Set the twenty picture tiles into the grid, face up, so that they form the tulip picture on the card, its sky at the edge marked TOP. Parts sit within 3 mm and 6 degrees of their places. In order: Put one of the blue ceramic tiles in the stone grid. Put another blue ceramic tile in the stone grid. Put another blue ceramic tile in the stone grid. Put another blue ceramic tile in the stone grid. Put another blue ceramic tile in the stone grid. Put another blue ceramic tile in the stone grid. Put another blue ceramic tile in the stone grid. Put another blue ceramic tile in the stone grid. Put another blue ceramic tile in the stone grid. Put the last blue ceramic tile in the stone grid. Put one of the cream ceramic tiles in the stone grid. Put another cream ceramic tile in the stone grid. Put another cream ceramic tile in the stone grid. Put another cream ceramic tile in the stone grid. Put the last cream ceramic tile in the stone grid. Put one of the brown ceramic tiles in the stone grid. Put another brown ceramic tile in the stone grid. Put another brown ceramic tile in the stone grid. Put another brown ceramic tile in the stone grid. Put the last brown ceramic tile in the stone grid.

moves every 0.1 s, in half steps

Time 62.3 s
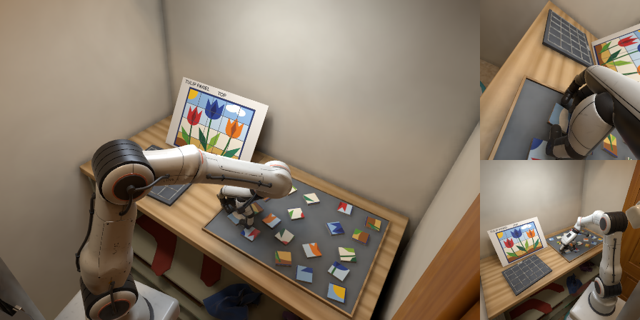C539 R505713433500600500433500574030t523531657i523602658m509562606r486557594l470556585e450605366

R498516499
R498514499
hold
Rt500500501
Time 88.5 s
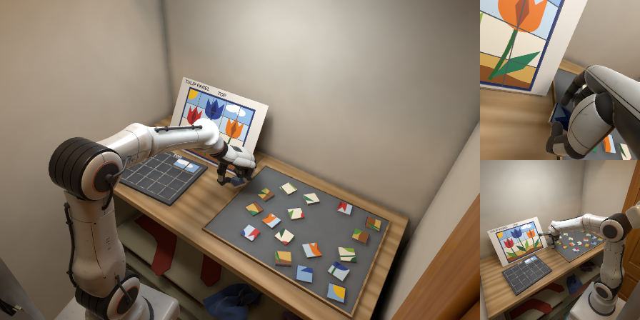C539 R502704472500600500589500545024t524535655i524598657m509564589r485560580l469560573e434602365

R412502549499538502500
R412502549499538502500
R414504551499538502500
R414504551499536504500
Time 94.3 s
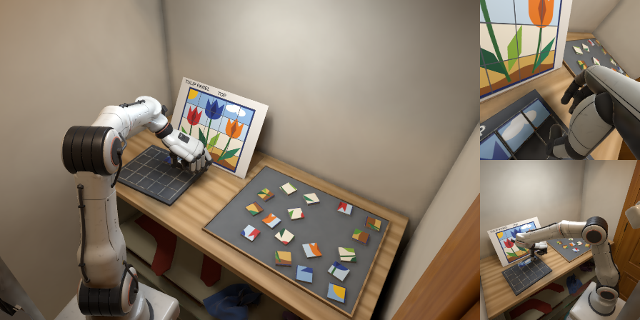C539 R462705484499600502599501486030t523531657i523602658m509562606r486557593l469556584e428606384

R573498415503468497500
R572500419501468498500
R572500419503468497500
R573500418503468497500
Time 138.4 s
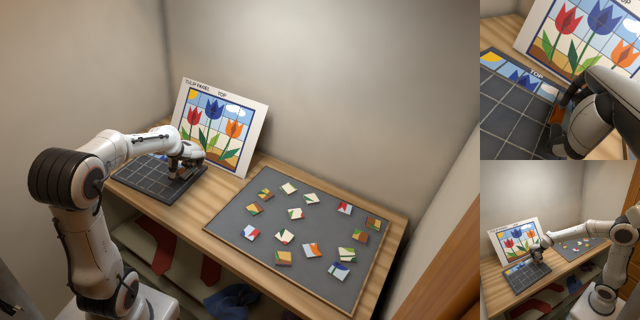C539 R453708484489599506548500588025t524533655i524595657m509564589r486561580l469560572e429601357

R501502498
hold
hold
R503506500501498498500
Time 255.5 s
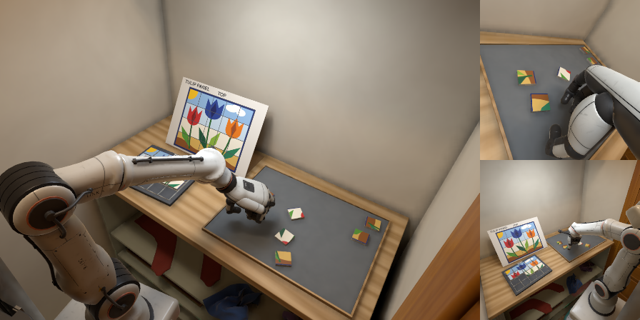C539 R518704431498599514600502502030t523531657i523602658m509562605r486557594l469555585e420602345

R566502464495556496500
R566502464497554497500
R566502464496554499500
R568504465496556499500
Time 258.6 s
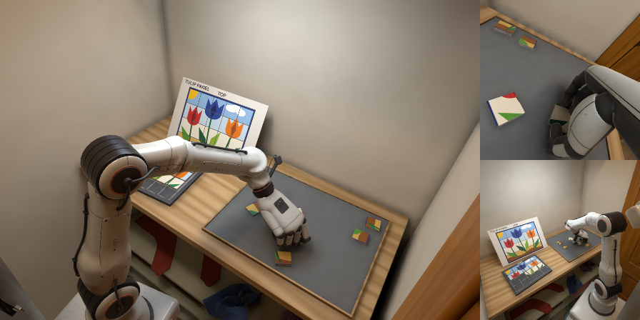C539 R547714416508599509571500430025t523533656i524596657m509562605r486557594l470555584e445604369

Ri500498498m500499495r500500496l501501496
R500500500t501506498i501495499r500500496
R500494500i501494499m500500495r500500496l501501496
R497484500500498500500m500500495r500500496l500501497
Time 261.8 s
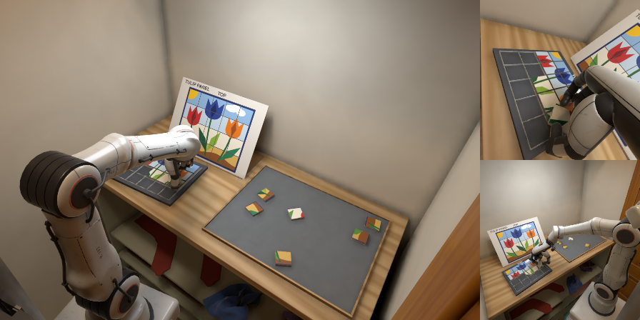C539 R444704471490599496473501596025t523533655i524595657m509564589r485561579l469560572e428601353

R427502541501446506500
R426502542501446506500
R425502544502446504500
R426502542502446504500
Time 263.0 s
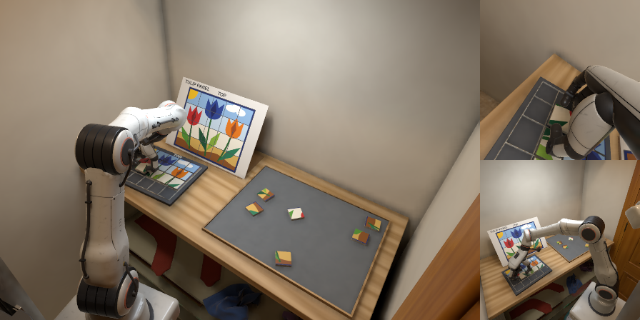C539 R413708488494599489412500548025t523532656i524594656m509564589r485561579l469560572e434608388

R500500500
hold
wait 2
R502506501499500502500
R500512503496500502500
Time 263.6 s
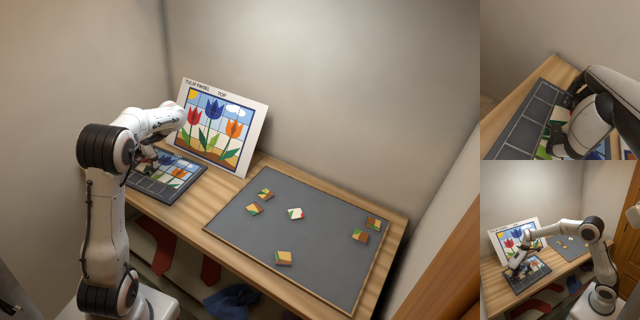C539 R413708488493599488412500548025t523532656i524594656m509564589r485561579l469560572e434608388

R500514503496500502500
R500512500496500502500
R500508500
R500506500
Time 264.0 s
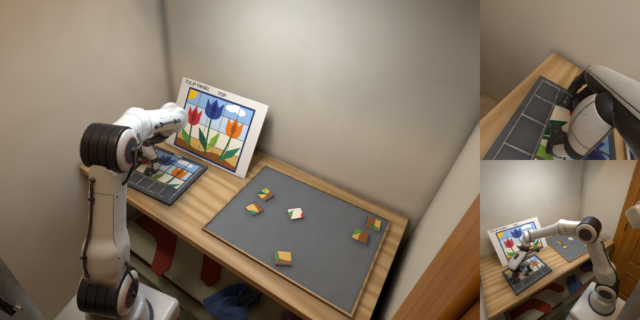C539 R413710489492599486412500548025t523532656i524594656m509564589r485561579l469560572e434610391

hold
R501502498
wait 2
Rt500504499i500496499
Rt500499500i500499500
Ri500501500
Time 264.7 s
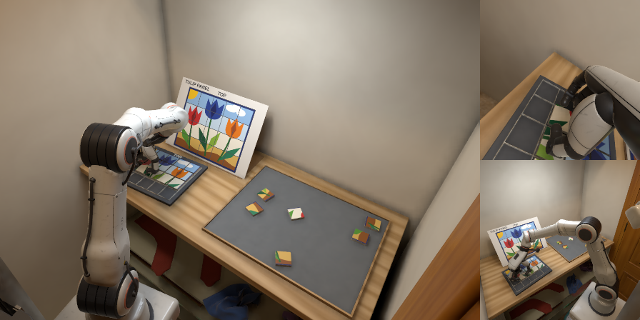C539 R413710489493599486412500548026t523532656i524595656m509564589r485561579l469560572e434610391

Rt500498500i500502500
Rt500497500i500503500
hold
Rt500497500
hold
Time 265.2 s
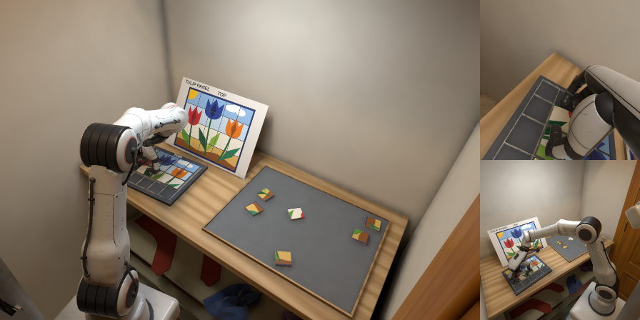C539 R413710489492599486412500548030t523530656i524598656m509564589r485561579l469560572e434610391

hold
Rt499498501
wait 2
R501494498t498497503i499504502m500499505r500498503l501498503
R503484497t498499503i499505502m500498510r501496505l500498504
R514476493500506500500t500501502m500498510r501497509l500497508
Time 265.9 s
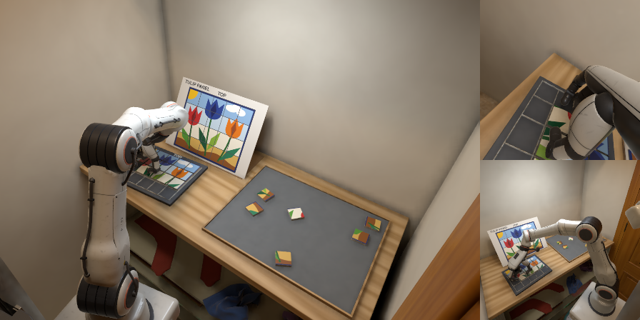C539 R413709489492599486412500548033t522527658i523600658m509563592r486560581l469558574e434609391

R529474490500514500500t501503499m500500509r500500506l500499505
R551482482502524501500t502503498m500500506r500499504l501500504
R570492475500532500500r499500503l501500502
R586498468500540500500t500501499m500500502l501500502
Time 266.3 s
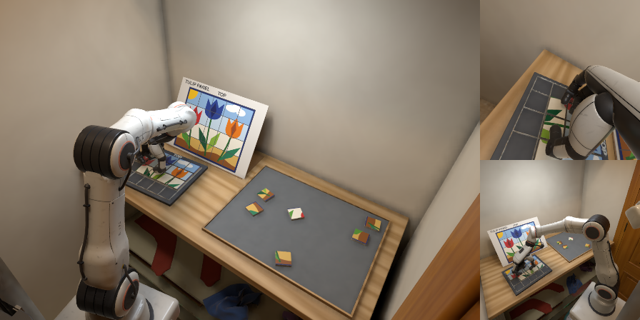C539 R424705485490599488422500563031t523530657i523602658m509561604r486557589l469557581e435606382

R600500464501548498500r500500503l501500502
R603502463501550498500r500500503l501500502
R604502462500550497500
R607502462500550497500l500499501
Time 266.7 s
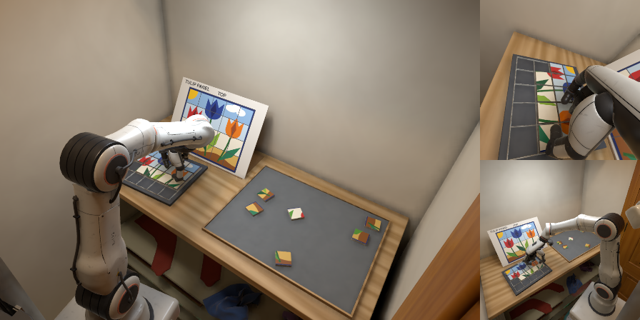C539 R446704478486599493451499587030t522531657i523602658m509562605r486558593l470557584e435603369

R606502463500550497500l500499501
R606502463498550496500
R604502462498550496500
R604502462498550496500
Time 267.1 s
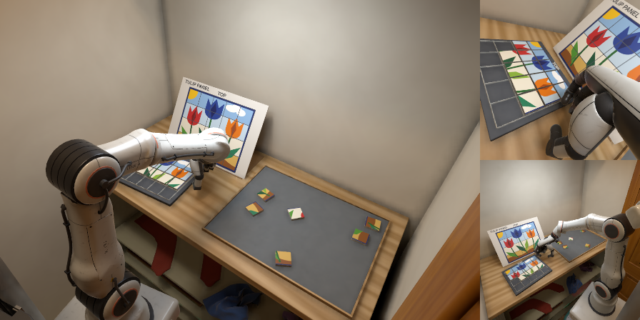C539 R469704470484599499487499599030t522531657i523602658m509562605r486558593l469556585e433602361

R607500462498552496500
R605500465498550496500
R606500463498550496500
R606502463498550496500
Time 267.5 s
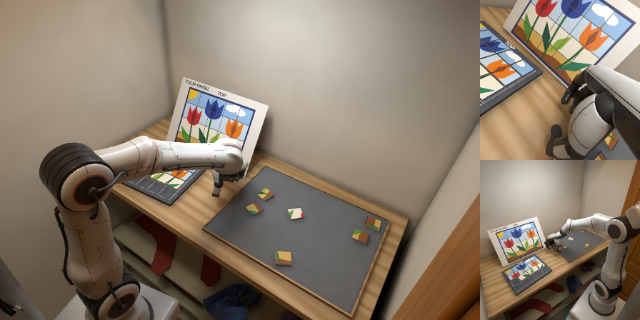C539 R493704462485599504527500596030t523531657i523602658m509562605r486558593l469556585e432601358

R603502463498550496500
R605502465498552496500
R605502465497552495500
R606502463497552495500
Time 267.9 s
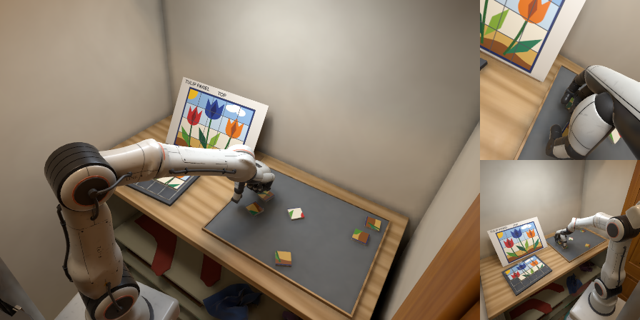C539 R516704454487599508562501579030t523531657i523602658m509562605r486558593l469556585e434602359

R603500466498550496500
R603502466498550496500
R603502466497550495500
R599502468497548495500
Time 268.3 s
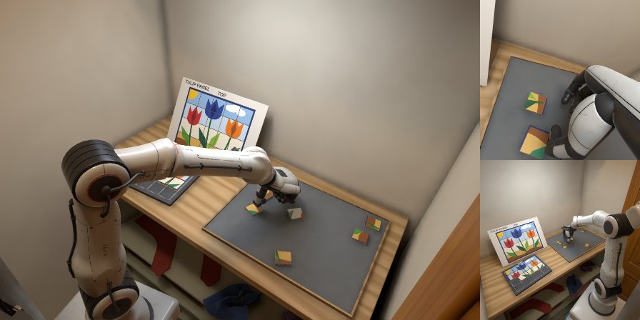C539 R539705447492599512587502550030t523531657i523602658m509562605r486558593l469556585e440602363

R590504470497544495500
R574510476498536496500
R552514484498526496500
R532514490498516496500
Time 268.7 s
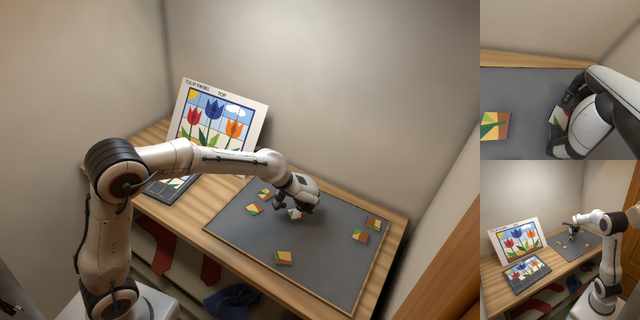C539 R555706442495599513597501524030t523531657i523602658m509562605r486558593l469556585e447604367

R517512496498508496500
R508508499497504497500
hold
R500502500
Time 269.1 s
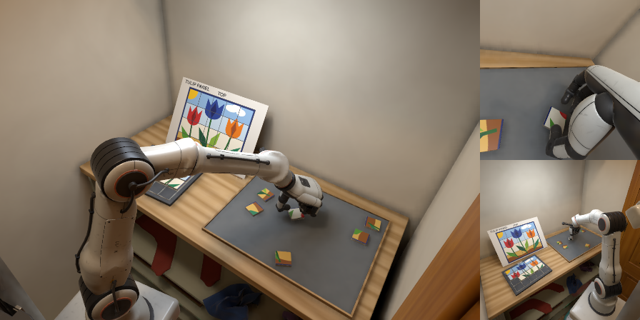C539 R558708441497599512598500520030t523531657i523602658m509562605r486558593l469556585e449605368

hold
R498504499
R497514503
R498526506
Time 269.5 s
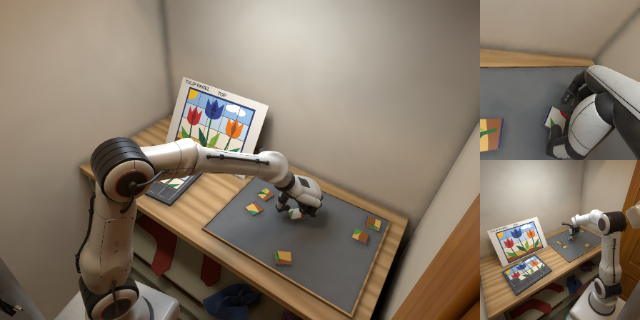C539 R558709441497599512598500520030t523531657i523602658m509562605r486558593l469556585e449605368

R499530504
R499524502
R500516500
R500510500
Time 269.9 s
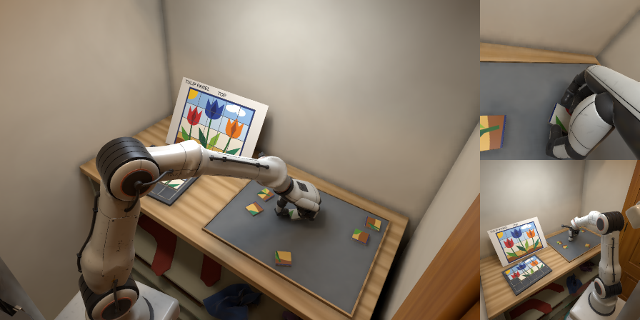C539 R557714442497599512598500520030t523531657i523602658m509562605r486558593l469556585e451606370

hold
R498502499
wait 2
Rt501503498i500497498
Rt501505498i501495498
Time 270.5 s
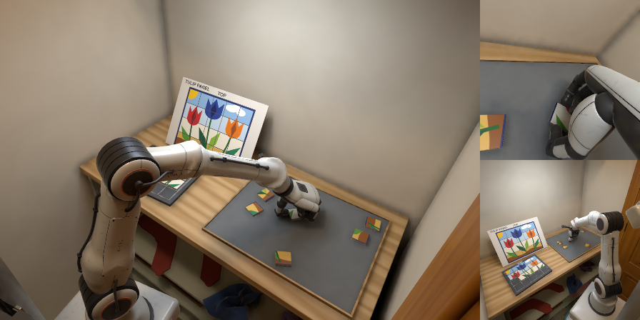C539 R557714442497599512598500520029t523531656i523602658m509562605r486558593l469556585e451606370

hold
Ri501495500
Rt500497501i500499500
Rt500499501i500498499l501500499
Rt500502500i500497498m500500496r500500497l501501497
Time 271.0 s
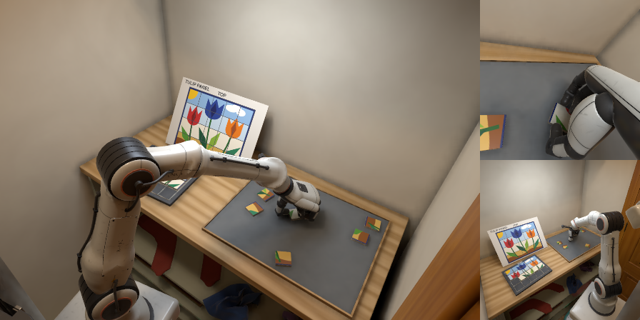C539 R557714442497599512598500520025t523533656i524597656m509562605r486557593l470556584e451606370

R500494500t500502500r500500496l501500496
R497484500t501505498i501495499m500500495r500500496l501500496
R486476504500498500500m500500495r500500496l500500496
R471472510500494500500i501495499r500501496
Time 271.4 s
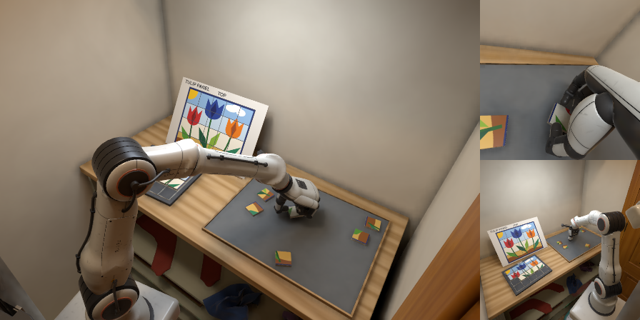C539 R555710442497599512598500522024t524534655i524596656m509562598r486557588l470556579e449605369

R449470518500492500500t500506498i501494499m500500496r500501496l500501497
R430474525500490500500t500507498i501493498m500500496r500501496l501501497
R414482532500486500500m500500496r500501496l501501497
R400488536499484502500m500501496r500501496l500501497
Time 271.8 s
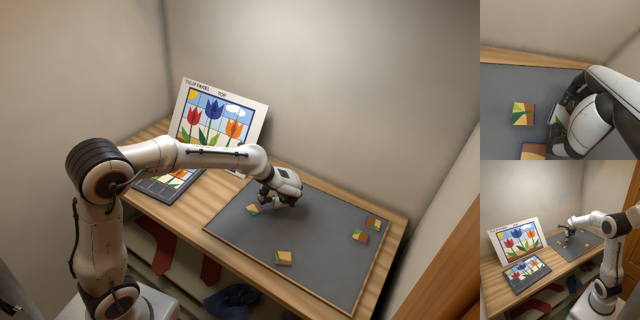C539 R539705448497599511595499530024t524534655i524596657m509562593r486559583l470557575e440603364

R396496538500482503500
R393500538500482503500m500501497r499502498l500501498
R393504538500482503500
R394504537500482503500
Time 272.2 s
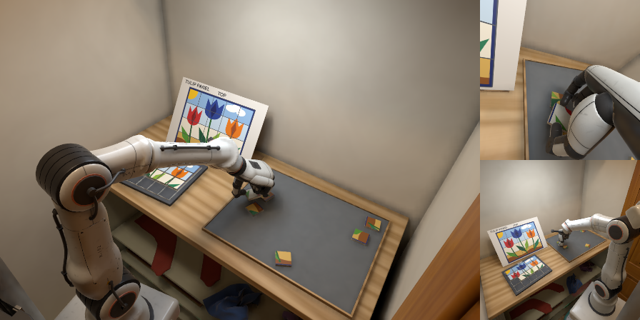C539 R516704456496599511591499542025t524534655i524596657m509563590r486560580l469559573e431601358

R393504538500482503500
R396502538500482503500
R393502541502482504500m500501499r500501499l500501499
R396504538501484506500
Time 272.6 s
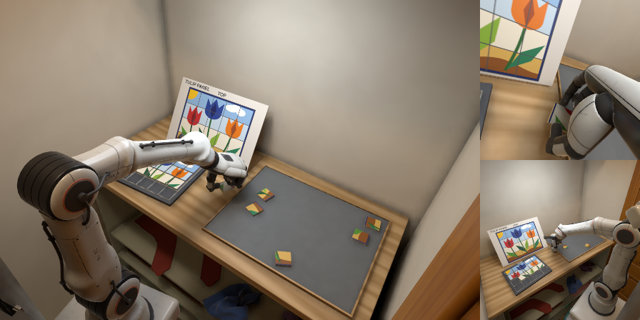C539 R493704465495599510585499553025t524534655i524596657m509564589r486561580l469559572e427601352

R396502538499482504500
R394504540500482503500
R394502540500482503500
R393502538502482504500
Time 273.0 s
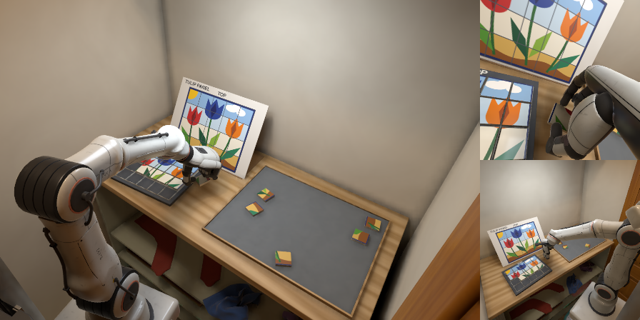C539 R470704473494599509577499564025t524534655i524596657m509564589r486561579l468560572e427601350

R393502538502482504500
R393502538500482503500
R394502540500482503500
R394502540499482504500
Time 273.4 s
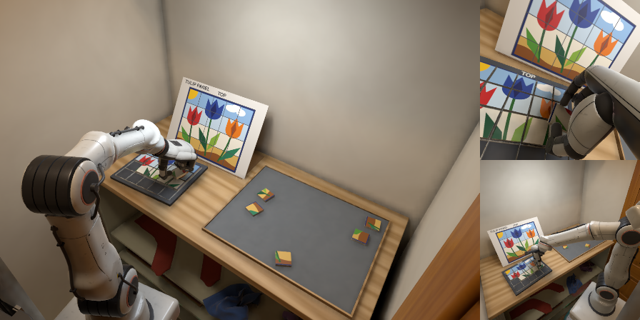C539 R446704481493599508568499573025t524534655i524596657m509564589r486561579l468560572e428601352

R396504538499482504500
R394502540502482504500
R394502540502482504500
R397502537500484503500
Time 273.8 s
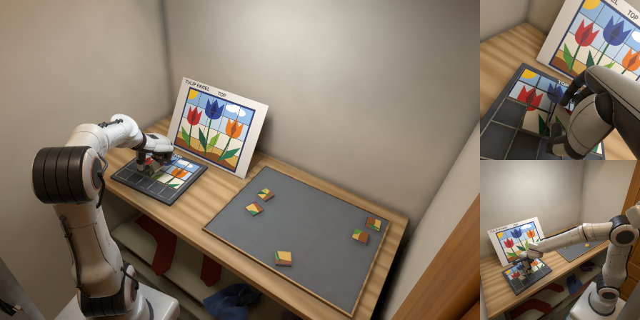C539 R423704490491599507558499581025t524534655i524596657m509564589r486561579l468560572e427601359

R400502536500484503500
R411504533500484503500
R429510527502488504500
R447516521502490504500
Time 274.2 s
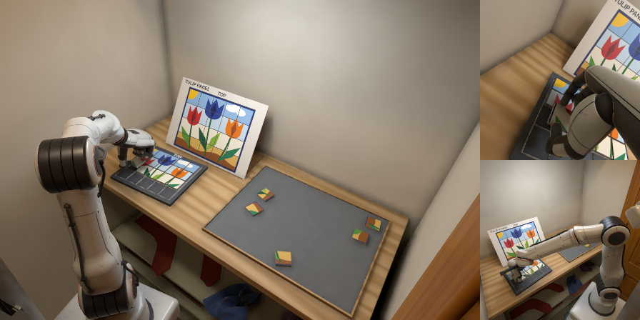C539 R405706496490599506550500586025t524534655i524596657m509564589r486561579l468560572e425602368

R469516513
R482512509
R493506502502498501500
hold
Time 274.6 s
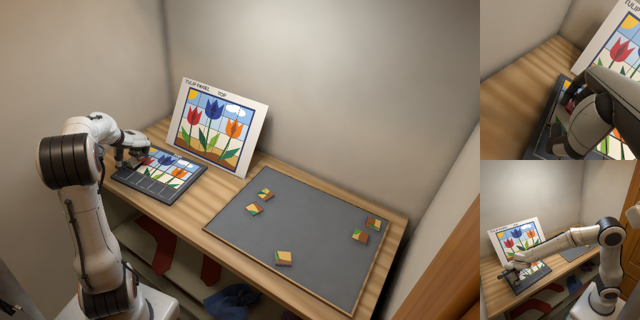C539 R401708497490599506548500588025t524534655i524596657m509564589r486561579l468560572e423603371

hold
hold
R506508499500500503500
R508512499502500504500
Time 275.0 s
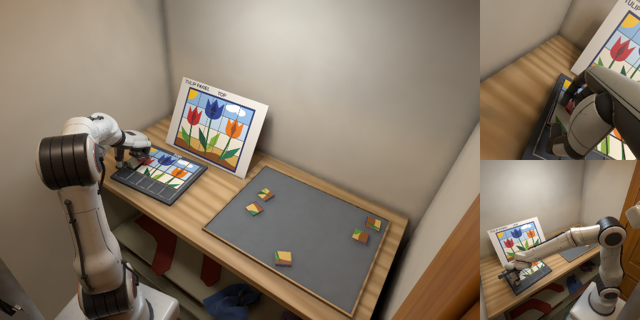C539 R402708497488599506548500588025t524534655i524596657m509564589r486561579l468560572e423603371

R507512501
R503510500
R501510498
R501508498
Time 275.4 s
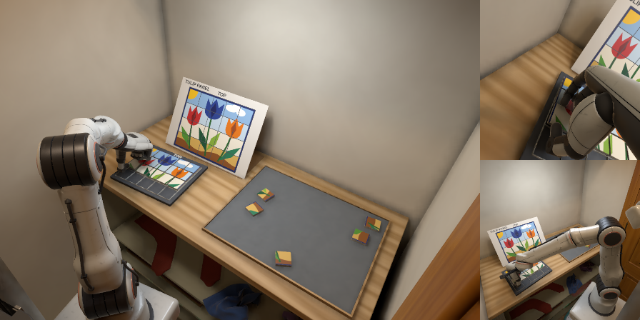C539 R403710497488599507548500588025t524534655i524596657m509564589r486561579l468560572e424603371

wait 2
Ri501492497
hold
Rt500505499i501494498
Rt500502499i500498499
Rt500499500i500501500
Ri500502500
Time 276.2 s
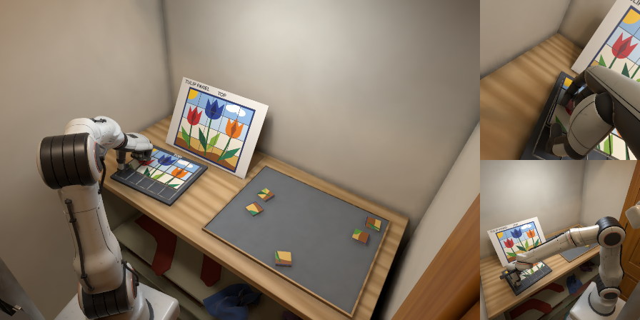C539 R403711497488599507548500588025t524533655i524596657m509564589r486561579l468560572e423603371

Rt500498500i500503500
Ri500504500m500499505r500498503l501498503
Rt500500499m500498510r500496505l500498505
Rm500497511r500497509l501497508
